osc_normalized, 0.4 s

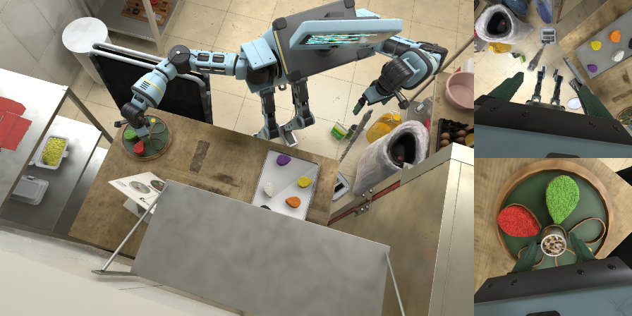R 47 -804 847, -2 -1 -100, -100 -5 2, 64. L 430 40 1203, 0 0 -100, 0 -100 0, 110. Base. Camera 798 -651 2247, -32 14 -94, 37 93 1

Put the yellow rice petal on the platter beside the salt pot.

[0.212, 0.248, 0.308, -0.001, -0.002, -0.015, -0.16, 0.000, 0.000, 0.000, 0.000, 0.000, 0.000, -1.00, 0.000, 0.000, 0.000]
